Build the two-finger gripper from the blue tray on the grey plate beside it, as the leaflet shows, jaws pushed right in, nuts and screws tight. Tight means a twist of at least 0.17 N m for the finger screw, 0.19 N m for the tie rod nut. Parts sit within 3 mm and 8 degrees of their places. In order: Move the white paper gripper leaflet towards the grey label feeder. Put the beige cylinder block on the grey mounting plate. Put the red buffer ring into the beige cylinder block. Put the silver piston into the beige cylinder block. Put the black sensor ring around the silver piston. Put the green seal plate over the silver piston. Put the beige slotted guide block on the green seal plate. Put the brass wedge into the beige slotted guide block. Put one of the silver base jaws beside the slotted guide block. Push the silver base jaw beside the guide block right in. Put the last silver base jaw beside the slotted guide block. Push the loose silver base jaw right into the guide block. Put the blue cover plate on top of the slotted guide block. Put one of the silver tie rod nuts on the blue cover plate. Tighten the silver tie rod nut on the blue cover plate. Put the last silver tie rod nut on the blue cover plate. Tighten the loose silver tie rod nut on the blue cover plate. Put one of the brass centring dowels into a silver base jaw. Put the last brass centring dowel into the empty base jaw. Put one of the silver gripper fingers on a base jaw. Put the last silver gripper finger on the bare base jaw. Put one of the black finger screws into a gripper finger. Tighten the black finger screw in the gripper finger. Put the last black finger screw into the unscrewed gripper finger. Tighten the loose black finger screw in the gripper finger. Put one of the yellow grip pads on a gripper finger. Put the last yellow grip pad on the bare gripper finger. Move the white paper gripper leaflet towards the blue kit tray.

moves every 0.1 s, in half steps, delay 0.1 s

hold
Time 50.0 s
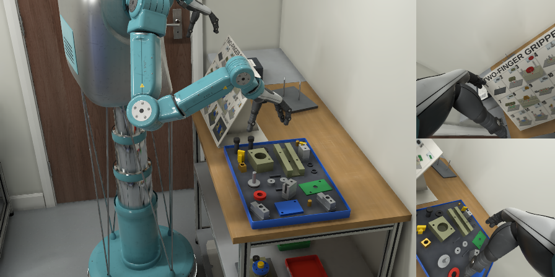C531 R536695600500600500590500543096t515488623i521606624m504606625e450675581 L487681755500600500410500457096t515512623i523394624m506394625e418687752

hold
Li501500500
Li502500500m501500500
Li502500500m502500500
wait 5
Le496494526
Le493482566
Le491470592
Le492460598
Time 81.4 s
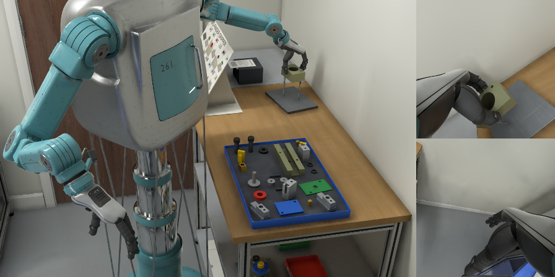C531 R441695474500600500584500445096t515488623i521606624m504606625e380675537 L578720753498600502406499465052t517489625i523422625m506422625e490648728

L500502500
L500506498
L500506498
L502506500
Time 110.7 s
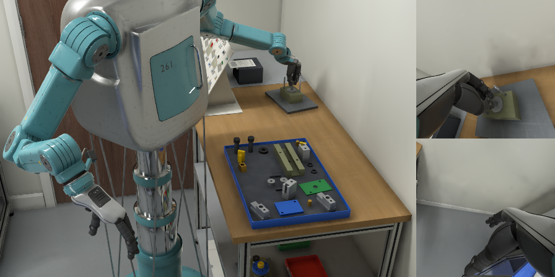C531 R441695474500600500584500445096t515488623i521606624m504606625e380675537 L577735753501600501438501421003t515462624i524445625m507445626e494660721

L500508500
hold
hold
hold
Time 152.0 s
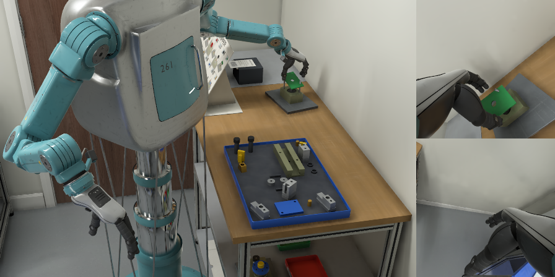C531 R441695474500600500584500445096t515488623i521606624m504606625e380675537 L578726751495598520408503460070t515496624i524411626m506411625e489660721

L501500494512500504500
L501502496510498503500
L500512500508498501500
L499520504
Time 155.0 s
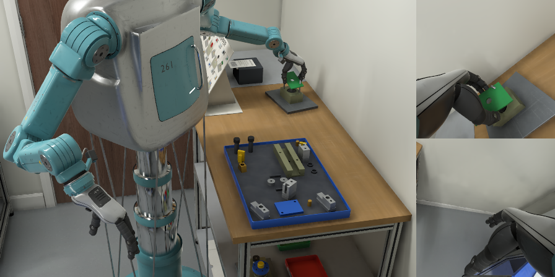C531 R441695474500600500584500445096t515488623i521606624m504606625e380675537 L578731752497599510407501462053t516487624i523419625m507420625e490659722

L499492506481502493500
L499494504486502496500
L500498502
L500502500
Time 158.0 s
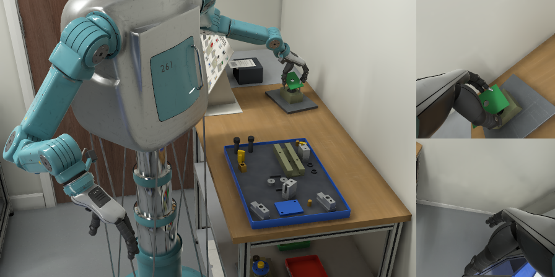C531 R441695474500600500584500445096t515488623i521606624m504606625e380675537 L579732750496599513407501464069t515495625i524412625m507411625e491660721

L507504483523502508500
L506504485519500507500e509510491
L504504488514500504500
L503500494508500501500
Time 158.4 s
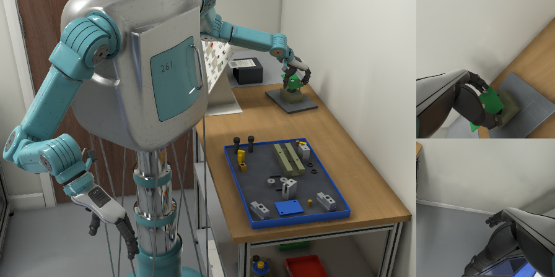C531 R441696474500600500584500445096t515488623i521606624m504606625e380676537 L580732747491595529407502464069t515495625i524412625m507411625e493663719

L500500498504500501500
hold
hold
L500502500501502496500
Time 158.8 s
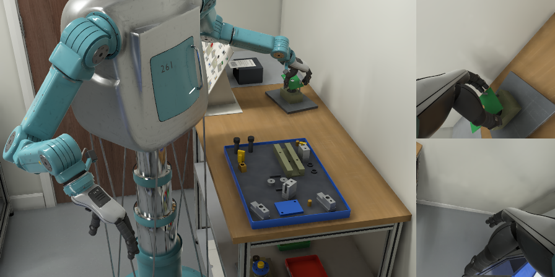C531 R441695474500600500584500445096t515488623i521606624m504606625e380675537 L580732747491595531407502465069t515495625i524412625m507411625e493663719

L498504500501504492500
L498504502501504490500
L498502502504504488500
L498504500504504488500
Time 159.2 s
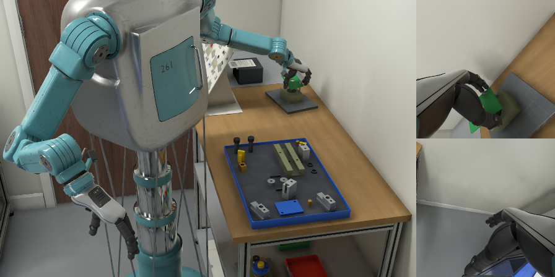C531 R441695474500600500584500445096t515488623i521606624m504606625e380675537 L580733747497595532406508467069t515495625i524412625m507411625e490665718

L498504500501502492500
L498502500501500496500
hold
hold
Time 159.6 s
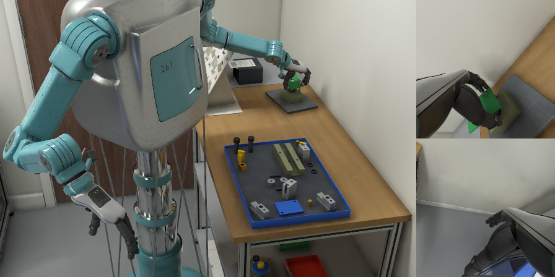C531 R441695474500600500584500445096t515488623i521606624m504606625e380675537 L580733747502594534406513468069t515495625i524412625m507411625e488666716

Lt500498500i500503500m500503500
Lt500496500i500505500m500505500
Lt500496500i500505500m500505500
Lt500496500i500505500m500505500
Lt500496500i500505500m500505500
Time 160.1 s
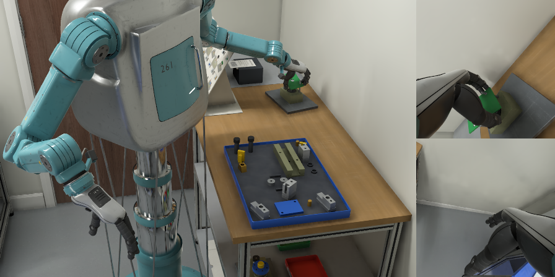C531 R441695474500600500584500445096t515488623i521606624m504606625e380675537 L580733747502594534406513468060t515492625i524417625m507416625e488666716

Lt500496500i500505500m500505500
Lt500496500i500499500m499500500
Lt500498500i500501500m500501500
Lt500492499i499505500m500505499
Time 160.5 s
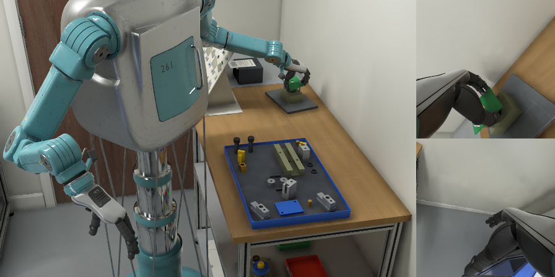C531 R441695474500600500584500445096t515488623i521606624m504606625e380675537 L580733747502594534406513468056t515489625i524418625m506418626e488666716

Lt501486498i499509499m500508498
Lt501485498i499509499m500509498
L498498502494500501500t501486498i499511499m500510498
L498496502488500500500t500488498i500511499m500510498
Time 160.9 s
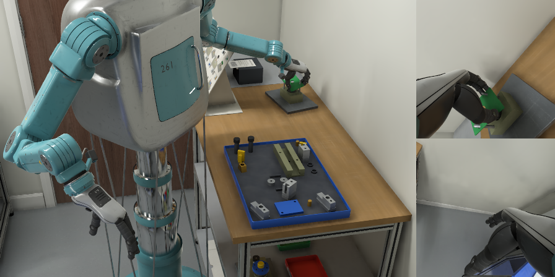C531 R441695474500600500584500445096t515488623i521606624m504606625e380675537 L580733747502595532406513468046t516482624i523420625m507421625e488666717

L498496502484500500500
L498494502484498502500
L496492501484498502500t501487498i499509499m499509499
L496492499484498502500
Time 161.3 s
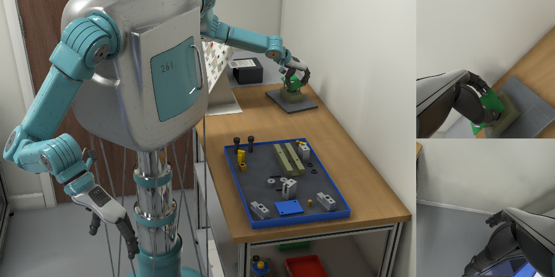C531 R441695474500600500584500445096t515488623i521606624m504606625e380675537 L580732747501598521406508466046t515482624i524421625m507421625e489662720

L498494500484498500500
L498494502484500500500
L498494502484500500500
L498494502486498502500
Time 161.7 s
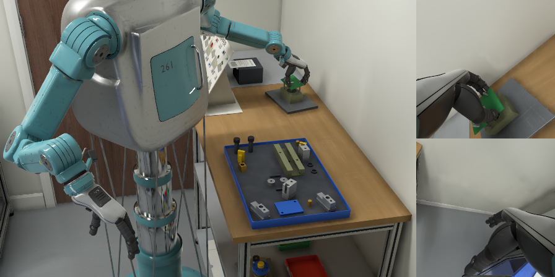C531 R441695474500600500584500445096t515488623i521606624m504606625e380675537 L580732747500600510407504465046t515482624i524421625m506421626e491657723

L498494500484498502500
L498494500486498500500
L498496500490498499500
L498496500496500499500t504488498m500510497
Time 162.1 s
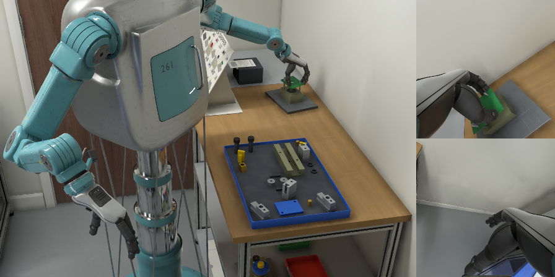C531 R441695474500600500584500445096t515488623i521606624m504606625e380675537 L580731747500600500407500463046t514481624i524421625m506421626e492655725

hold
hold
hold
L500500498499500508500
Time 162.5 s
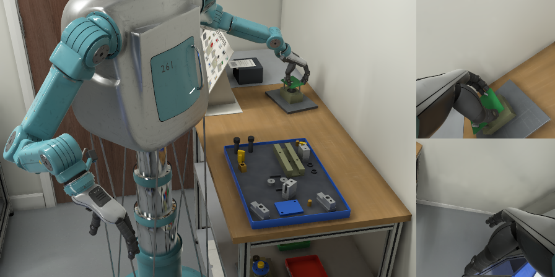C531 R441695474500600500584500445096t515488623i521606624m504606625e380675537 L581731747500600500407500463046t516482624i524421625m507421625e493654725

L502500498498500516500
L502500500497500518500
L502502500497500518500
L502502500
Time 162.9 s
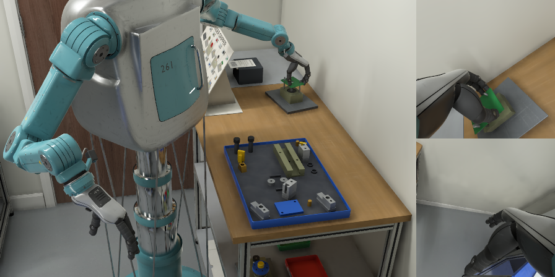C531 R441695474500600500584500445096t515488623i521606624m504606625e380675537 L581731747488599498408488464045t516482624i524422625m507422625e499652725

hold
L498502500
hold
L496504499
hold
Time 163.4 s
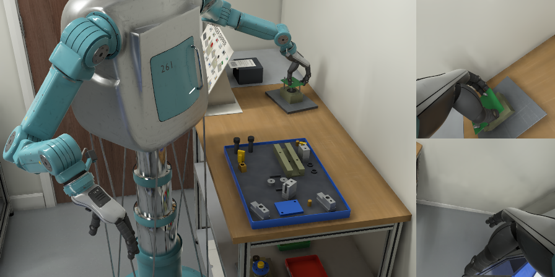C531 R441695474500600500584500445096t515488623i521606624m504606625e380675537 L581731747487599498408487464045t516483624i524422625m507422625e500652725

L496504499500500502500
L498504498
L498504498
L498504498
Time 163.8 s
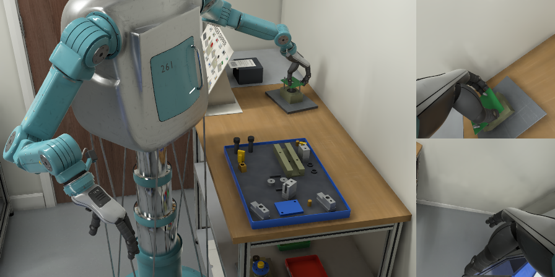C531 R441695474500600500584500445096t515488623i521606624m504606625e380675537 L581732747486599498408486464041t517480624i524424625m507424624e500652725

L500502500t499490498i500508499m500507499
Li500509499m500506500
L500504500t499493499m500506500
L498508500t499493499i499509499m500506500
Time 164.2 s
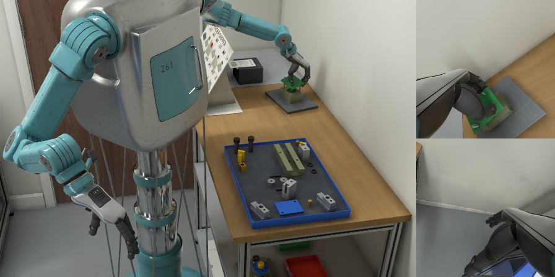C531 R441695474500600500584500445096t515488623i521606624m504606625e380675537 L581732747486599498408486464026t517471622i524428625m506432624e501652725

Lt499491498i499510499m500505499
Lm500505499
hold
L496508499
Lt500489498i499511498m500505499
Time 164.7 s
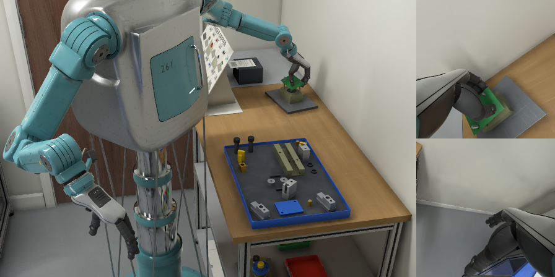C531 R441695474500600500584500445096t515488623i521606624m504606625e380675537 L581733747485599498408486463024t516471623i524429626m506435624e502652725

hold
hold
L498504502t500492498i499508498m500503499
L498502502t499505501i500497500m500492501
Lt498519501i500485500m500482501
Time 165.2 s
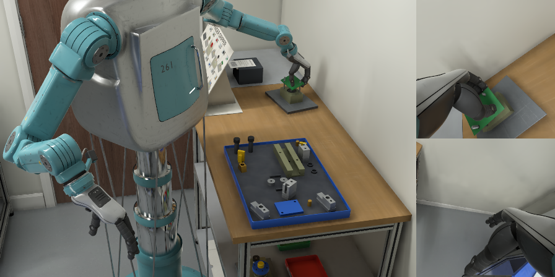C531 R441695474500600500584500445096t515488623i521606624m504606625e380675537 L581733747485599498408485463024t517471624i524430625m507435625e502652725

Lt498524501i500482500m500481501
Lt499521500i500485500m500483500
Lt500510500i500493500
Lt500503500i500498500
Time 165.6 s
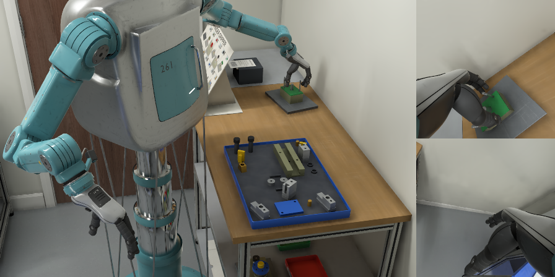C531 R441695474500600500584500445096t515488623i521606624m504606625e380675537 L581733747486599498408486464067t515495625i524411626m507413626e501652725

hold
hold
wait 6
L500490500501500492500e485494506
L498478500502500484500e466492511
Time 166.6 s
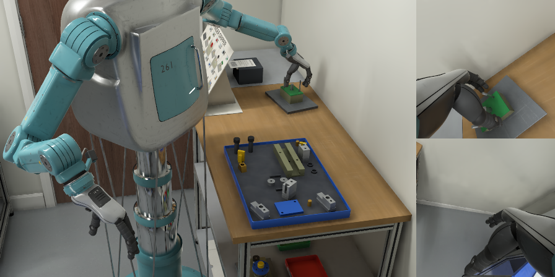C531 R441695474500600500584500445096t515488623i521606624m504606625e380675537 L581732747488599498408488464070t515496625i524410626m507411625e500652725

L496474499503500480500
L496472497503500482500
L496466487502500488500
L494462471
